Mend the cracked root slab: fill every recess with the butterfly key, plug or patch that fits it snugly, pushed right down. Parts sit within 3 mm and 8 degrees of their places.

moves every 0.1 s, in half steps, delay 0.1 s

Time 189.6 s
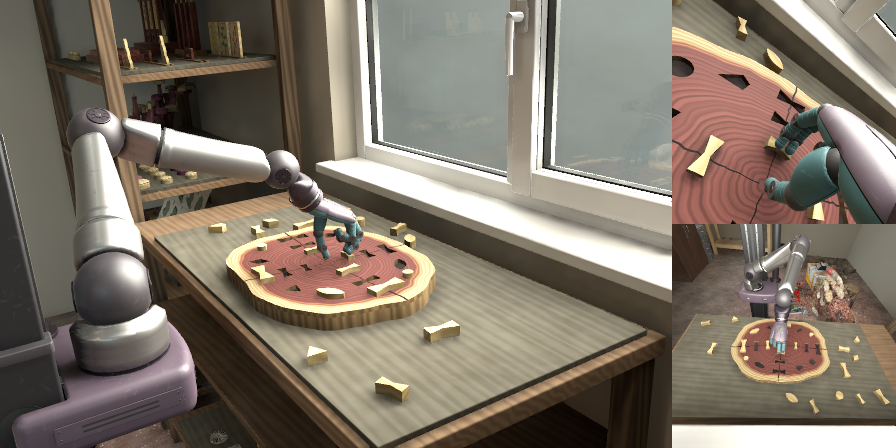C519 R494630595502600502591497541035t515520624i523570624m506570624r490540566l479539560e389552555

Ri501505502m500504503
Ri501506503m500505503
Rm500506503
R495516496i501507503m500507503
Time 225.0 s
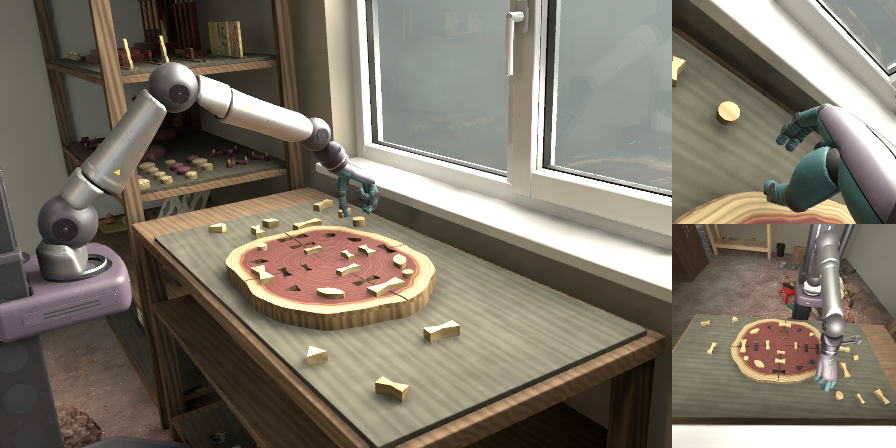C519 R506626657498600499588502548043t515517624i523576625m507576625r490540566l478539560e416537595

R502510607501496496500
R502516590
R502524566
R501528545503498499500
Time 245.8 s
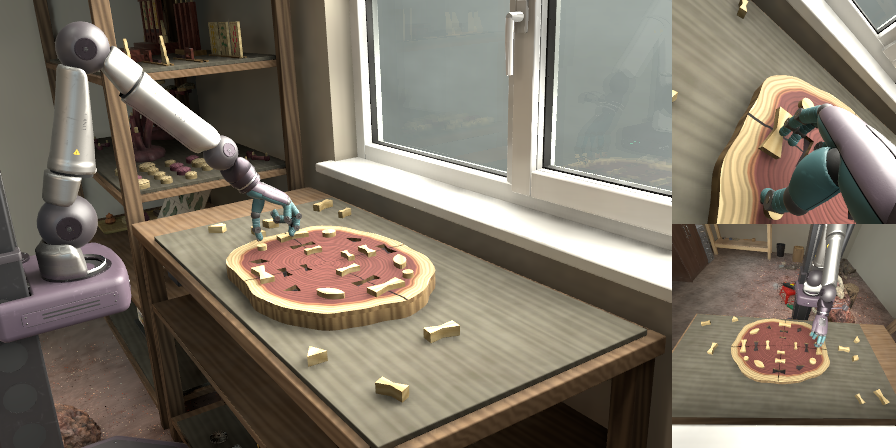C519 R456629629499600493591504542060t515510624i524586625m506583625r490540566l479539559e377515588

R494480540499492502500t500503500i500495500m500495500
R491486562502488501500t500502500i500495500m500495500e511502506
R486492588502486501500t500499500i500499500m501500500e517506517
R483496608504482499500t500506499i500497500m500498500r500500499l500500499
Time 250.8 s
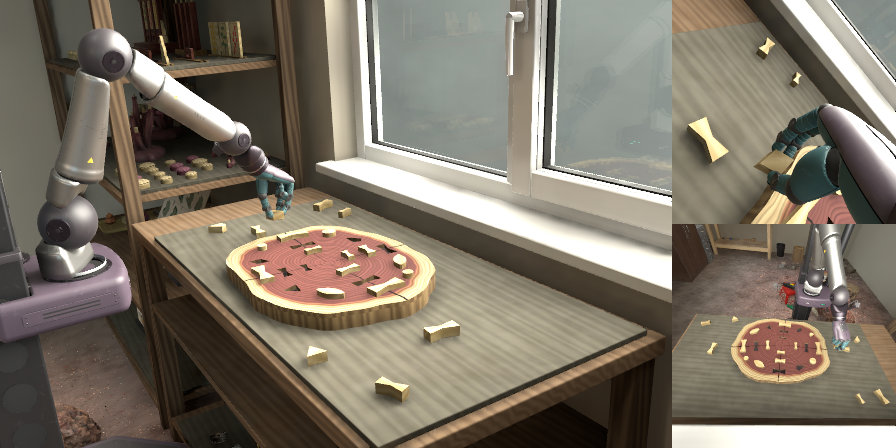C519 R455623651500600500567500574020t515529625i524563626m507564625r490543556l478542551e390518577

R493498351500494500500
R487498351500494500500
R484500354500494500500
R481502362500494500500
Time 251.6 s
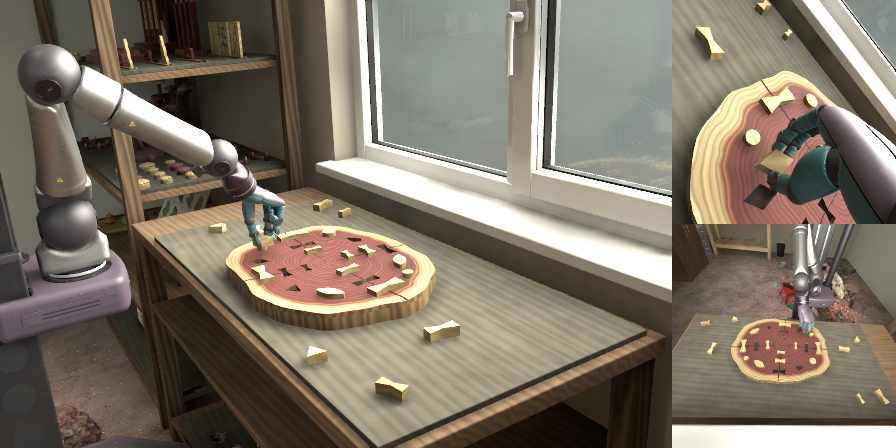C519 R452624607500600500561500579020t515529625i524563626m507564625r490543556l478542551e378523541

R492522469
R496520486
hold
hold
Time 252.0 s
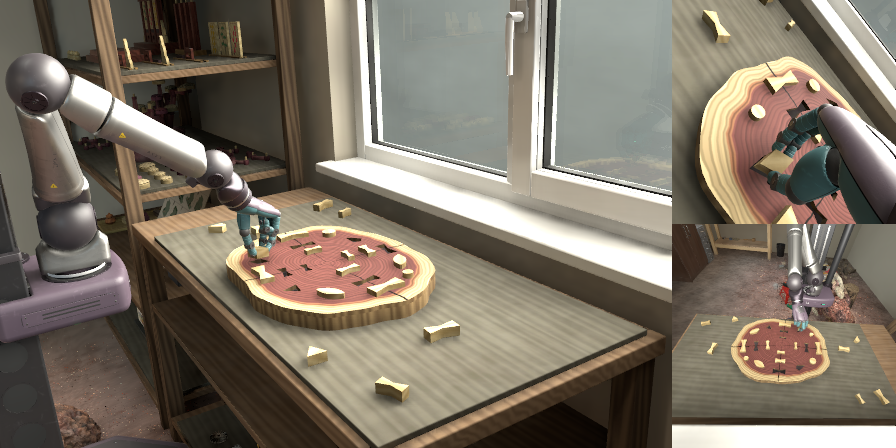C519 R450628600500600500561500579020t515529625i524563626m507564625r490543556l478542551e376526535

hold
R498500499
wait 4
R499500502
hold
hold
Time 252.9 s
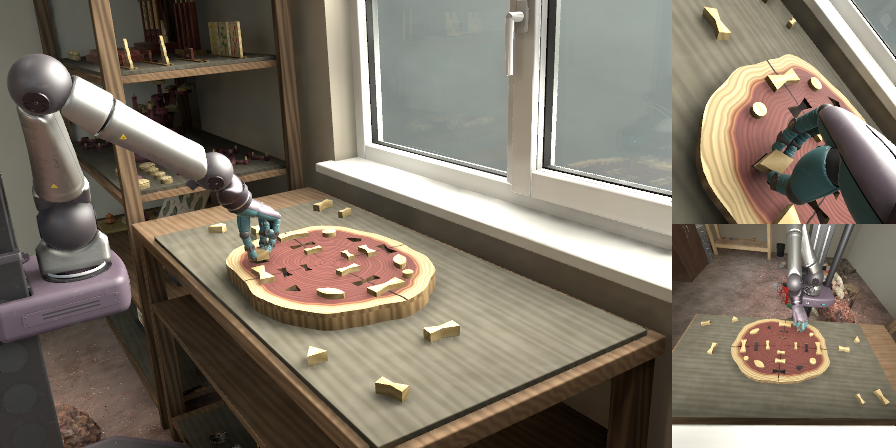C519 R450629600500600500561500579020t515529625i524563626m507564625r490543556l478542551e377526535

hold
R500504500502500501500
R500508500
R500512500
R500514500t504523493
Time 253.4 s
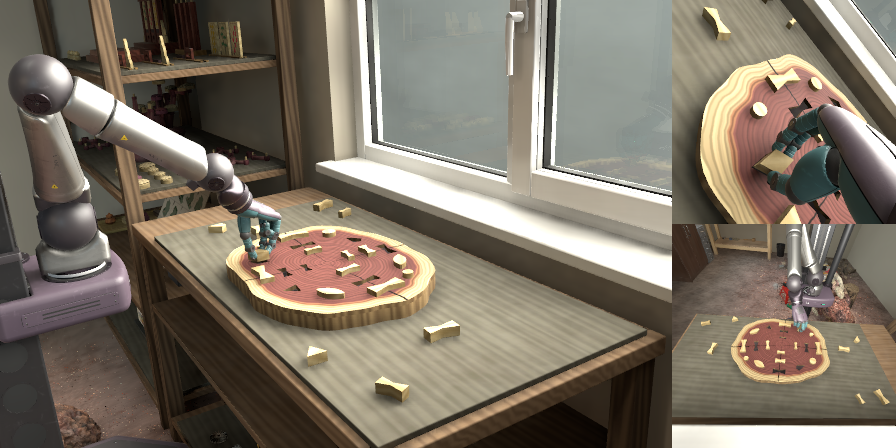C519 R451629600500600501561499579020t515529625i524563626m507564625r490543556l478542551e378526535

R499518502
R499520502
R498518499
hold
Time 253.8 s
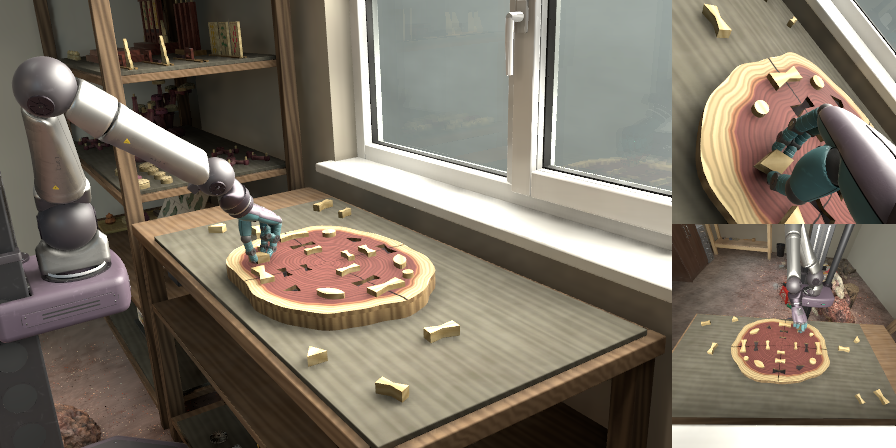C519 R451631600500600501561499579020t515528625i524563626m507563625r490543556l478542551e380527534

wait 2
R497506501t503518495i498492498m499493498
R497502501t501506499i499497499m500498499
R497500501t500499500i500501500m500501500
R498496499t500497500i501503500m500503500
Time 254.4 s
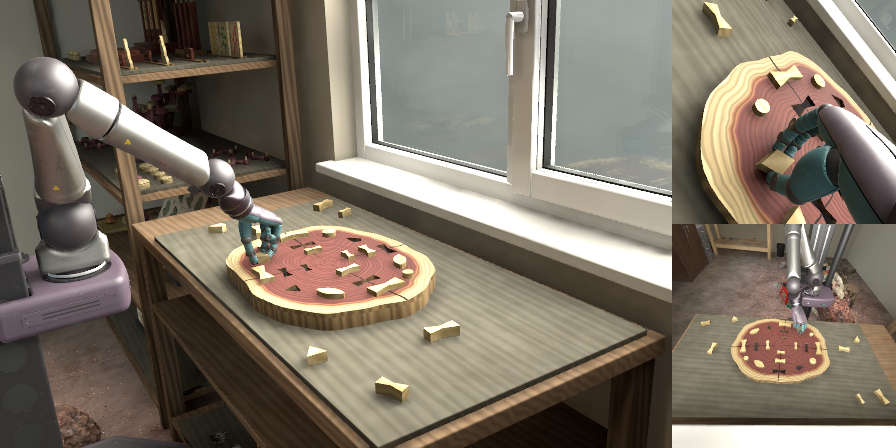C519 R451632600500600501561499579022t515527625i524564626m506564625r490543556l478542551e380527534

R498482499t500495500i500505500m500505500
R497468497t500488499i500514499m500513500r500498504l501498502
R491466484497502497500t500492499i499511499m500510500r500499504l501497503
R482474468494502492500i500506500r500498507l500498505
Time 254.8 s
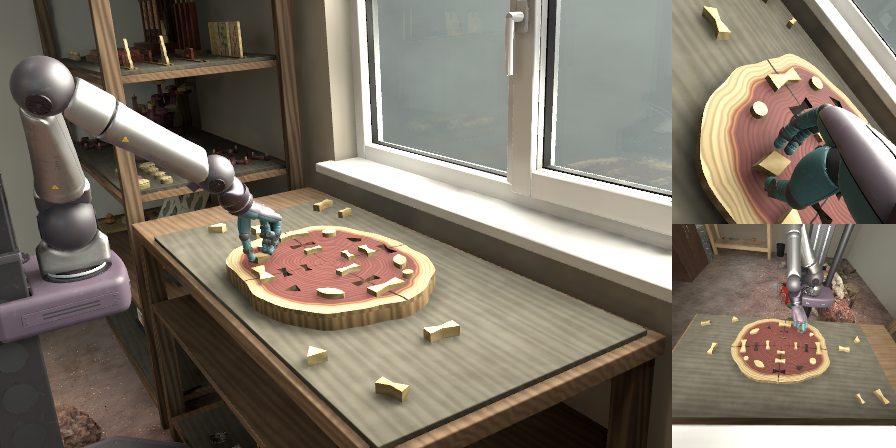C519 R451629600500600501561499579040t515519625i524574625m506574625r490542558l479540552e378527534

R478488460491500490500m500501500
R479498463493500491500t500501500r500499505l500499503
R488506474494500494500r500500502l501500502
R494512487r500500502l501500502
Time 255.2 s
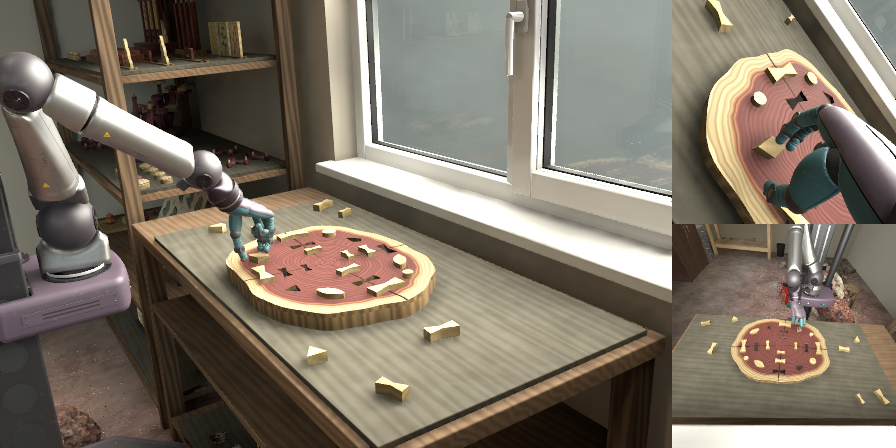C519 R448627594505600497561500579044t515517624i524576625m506577625r490540565l478538557e370525534

R498516495
R498522499l500500501
R498532499i499500500
R498542499
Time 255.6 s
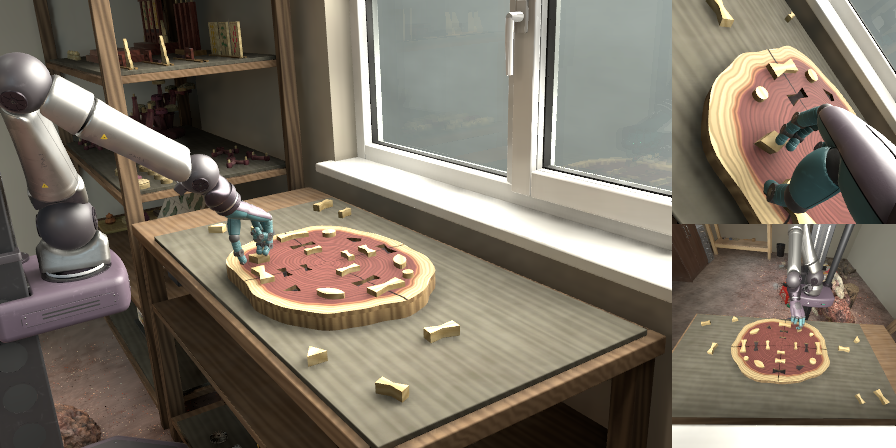C519 R448628593507600497561499579043t515518624i524575625m506577625r490540566l479539559e369525534

R499542497i499502501
hold
R496532494i500505502
Ri500506503
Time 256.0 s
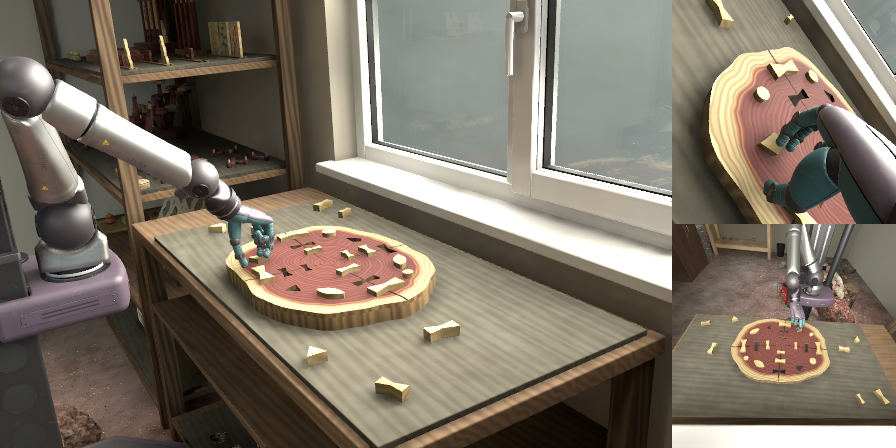C519 R448630594508600499561496579042t515518624i524573623m506576625r490540566l479539559e372527531

hold
Ri499507504
R496520494t500503500i500503502m500499500
R496500494t500510499i499499501m500496499r500500498l500501499
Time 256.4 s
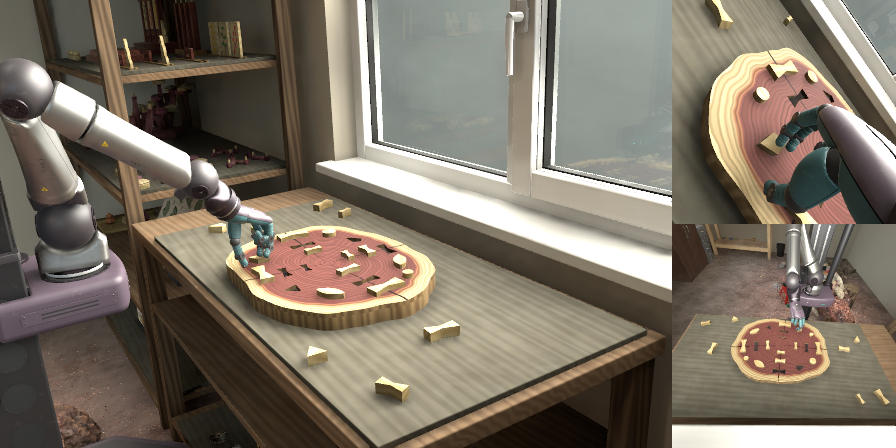C519 R448630594508600500561495579041t515518624i524573624m506576625r490540566l479539559e371527531

R496488501492500506500t501517497i499495500m500492498r500500497l501501498
R498480512492498504500t501519496i499490500m500490498r500500497l501501497
R499478534495496502500t499492501i500501501m500503501r500500502l500500502
R499480557497492501500t499486503i501506501m500506502r500500502l500500502
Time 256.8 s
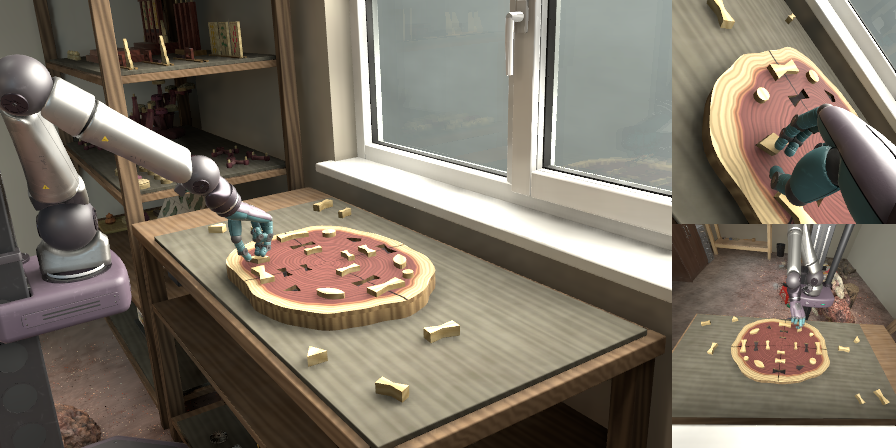C519 R448628594506600497561499579017t516535621i523567624m506567623r490540563l479540557e370526533

R495488585499488502500r500500502
R492494612501484503500l500500501
R487498631501480503500
R482498640501480503500
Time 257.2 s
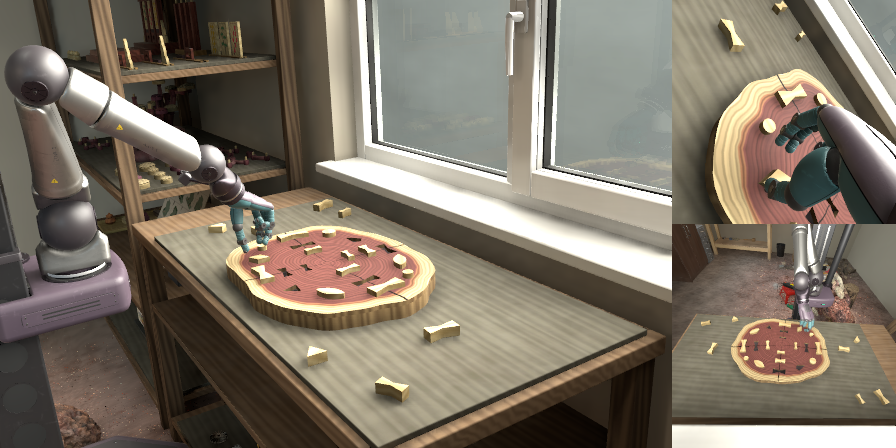C519 R447626608505600497555500583039t515520625i524574625m506574625r490540566l479539559e374523540

R475498642501478503500
R467498641502478501500
R459500638504478501500
R454500636503478503500
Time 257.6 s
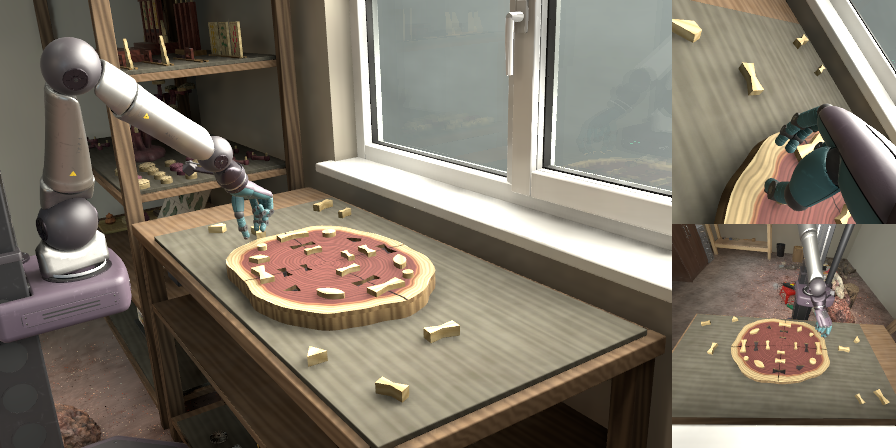C519 R443626631504600498544500590039t515520625i524574625m506574625r490540566l479539560e384521552

R448498634503478503500
R441498632501478503500
R433498629501478503500
R425498626501476503500
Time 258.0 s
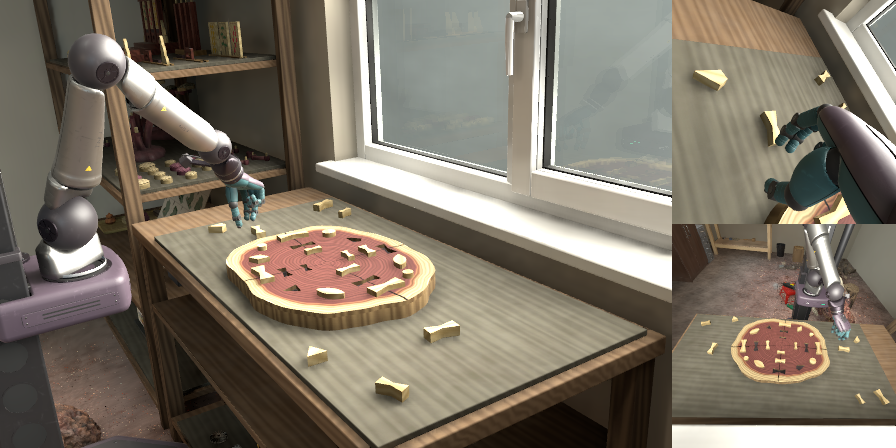C519 R434626653502600499533500594039t515520625i524574625m506574625r490540566l479539560e392520564

R422500619501478503500
R421504610501478503500
R424510594502482501500
R435516577504484501500
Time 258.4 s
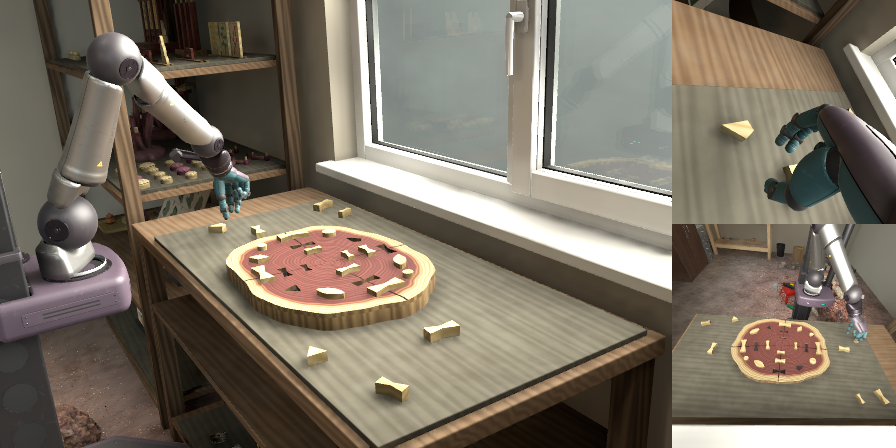C519 R422626672501600499521501598039t515520625i524574625m506574625r490540566l479539560e395520578

R448522556502488501500
R464526536
R478526520
R489522507502498501500
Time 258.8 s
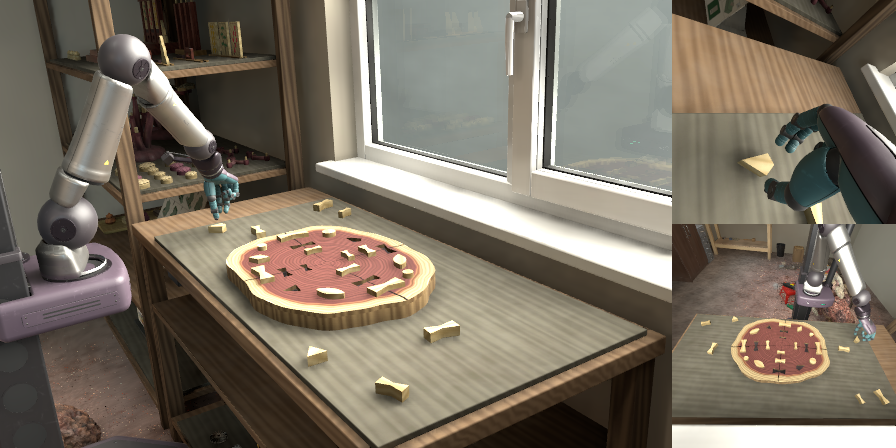C519 R413630682500600500515500599039t515520625i524574625m506574625r490540566l479539560e397522587

R496514501
R499508497
R501502498500500500500
hold
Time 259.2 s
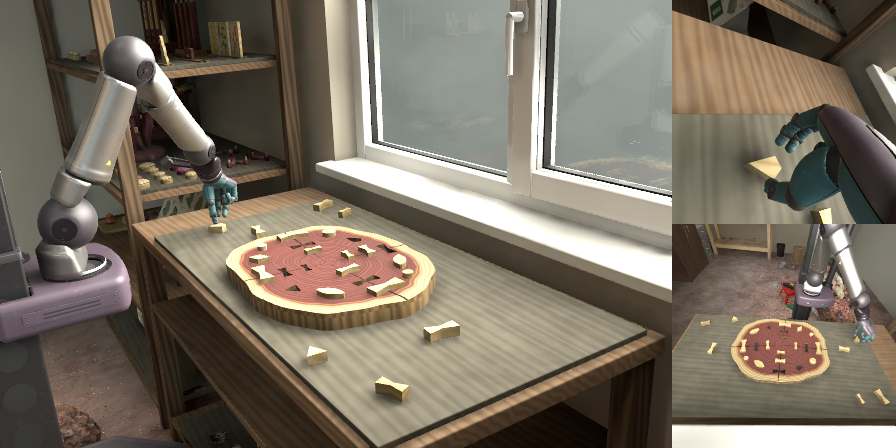C519 R413633682500600500514500599039t515520625i524574625m506574625r490540566l479539560e398523589

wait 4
R499498497
R499498496
hold
hold
hold
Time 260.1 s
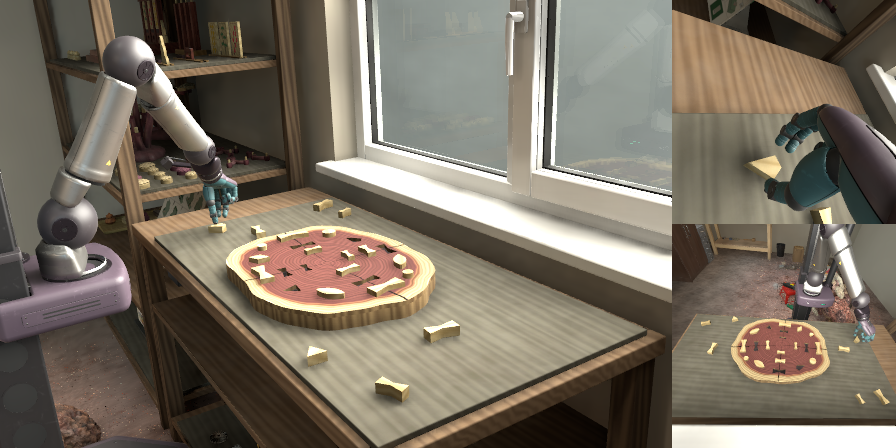C519 R413633682500600500514500599039t515520625i524574625m506574625r490540566l479539560e398523589

R499508497t500506500i500495500m500495500
R499520497
R499530497t500506500i500495500m500495500
R499532497t500505500i500495500m500495500
R499526497t500505500i500495500m500495500
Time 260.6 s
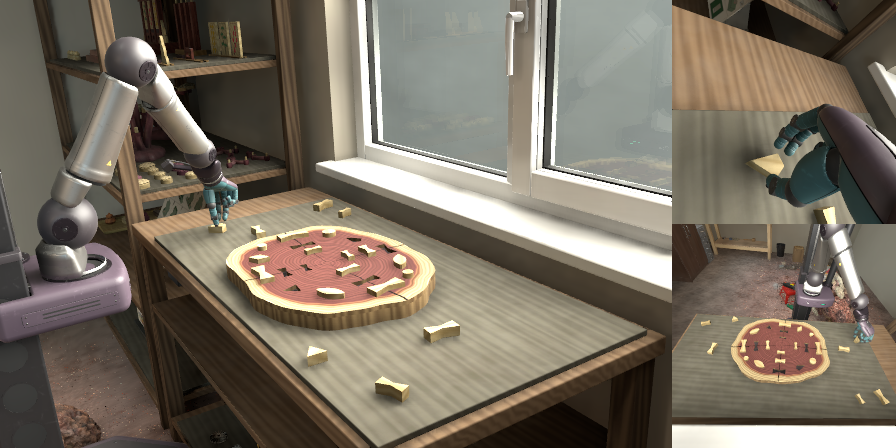C519 R413636682500600500514500599027t515526625i524569625m506568625r490540566l479539560e400524592

R499516497t500505500i500495500m500495500
R499508497t500505500i500495500m500495500
Rt500499500i500494500m500500499
Rt500508498i499497499m500497499l500500499
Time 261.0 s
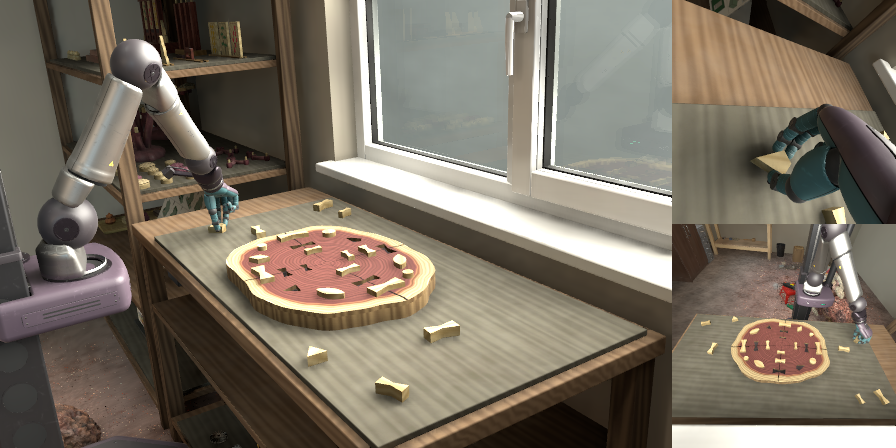C519 R413639682500600500514500599020t515529625i524564626m506564626r490540566l479539560e400525593

Rt501517495i498494498m500493497r500500497l500500497
Rt502517495l501500497
Ri499494498r500500497
Rr500500497l501501498
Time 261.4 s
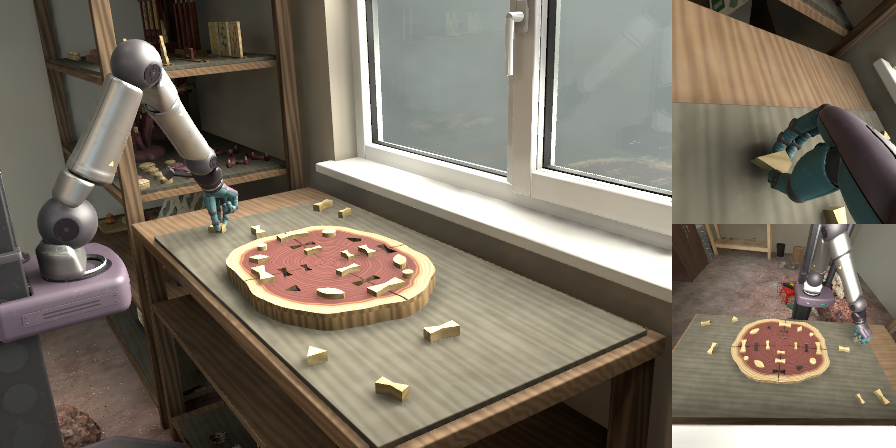C519 R413639682500600500514500599017t515531624i523563626m506564625r490540563l479539557e400525593

Rl500500498
Rr500500497l500500498
Rr500500497l500500498
R501486498
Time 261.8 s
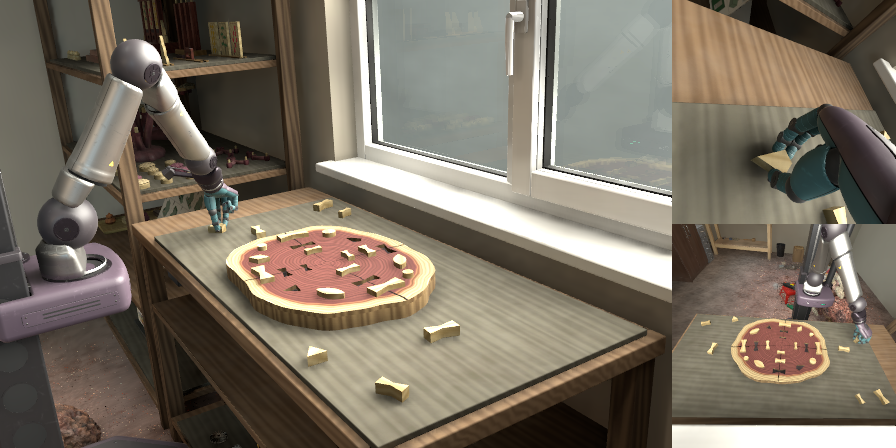C519 R413639682500600500514500599017t515531624i524563625m506564625r491540559l479540554e400525593

R501462498r500501498l500501498
R505438498500502500500
R512422491500504500500
R529424485500508500500t501514496r499501499l500501499
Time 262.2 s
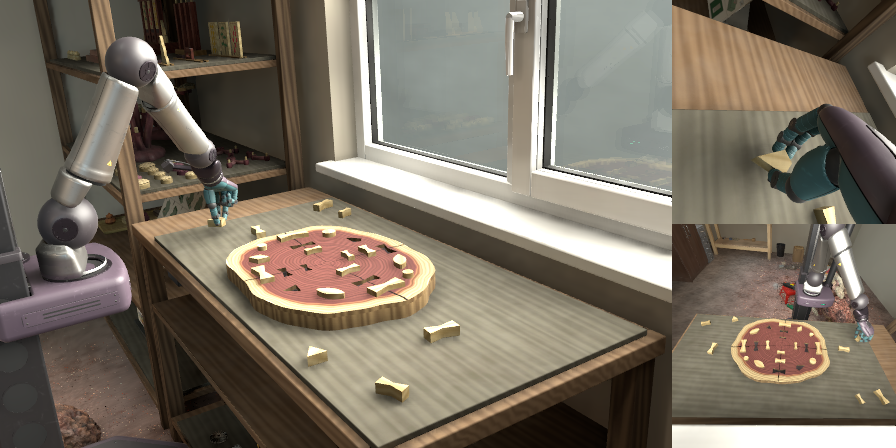C519 R413631682500600500515500599017t516531624i524563625m506564625r491541558l479541552e397522589

R551440476500512500500
R576460465500518500500
R600480453500524500500r500501499
R616490443500528500500
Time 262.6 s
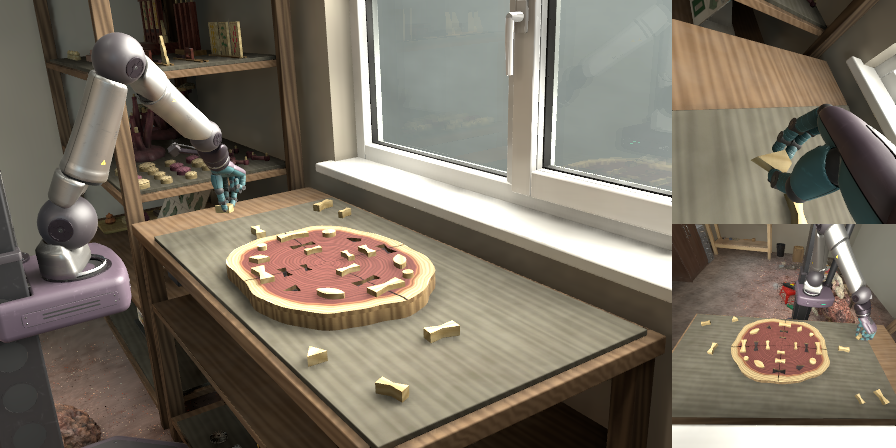C519 R422624679500600500522500598017t515531624i524563625m506564625r490541557l478542551e395521583

R622498437500532500500
R623498433501532498500
R622498431501534498500
R621498428501534498500
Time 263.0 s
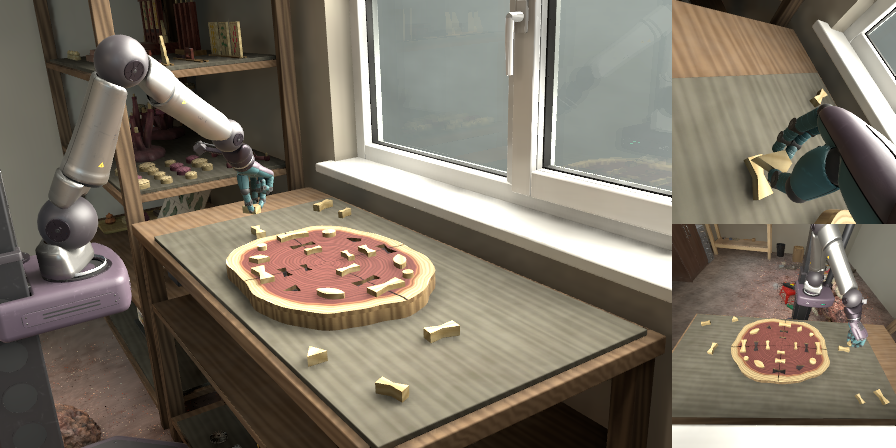C519 R444623668500600500541500591017t515531624i524563625m506564625r490542556l478542551e398522578

R622498426500534500500
R620500424500534500500
R619498423501534498500
R617498423501534498500
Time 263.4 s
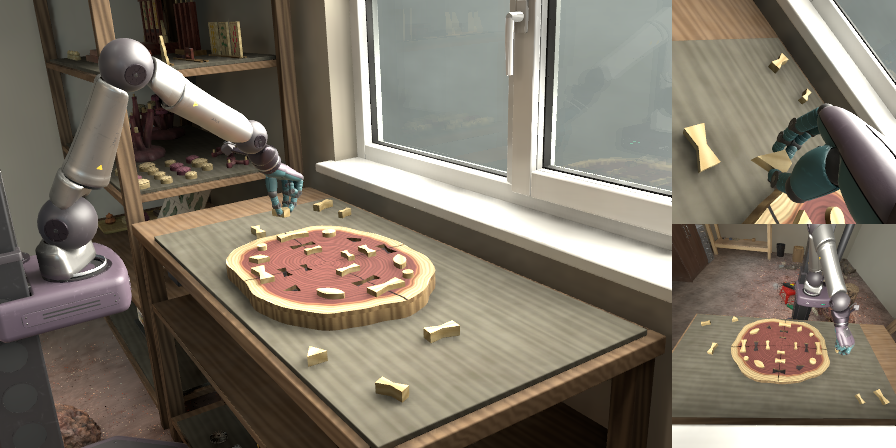C519 R462623658500600500555500583017t515531624i524563625m506564625r490542556l478542551e400523576

R615498420499534497500
R612498417499534497500
R611500414500534500500e529520489
R607500415501532498500e532522488
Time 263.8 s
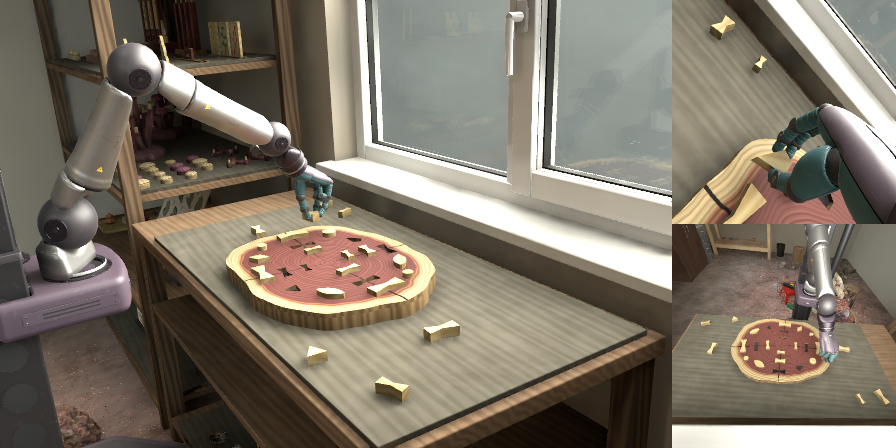C519 R483623643501600500572500569017t515531624i524563625m506564625r490542556l478542551e405526575

R600502415500532500500e533524491
R587506423499528497500
R572512434498524499500
R553518451499518497500
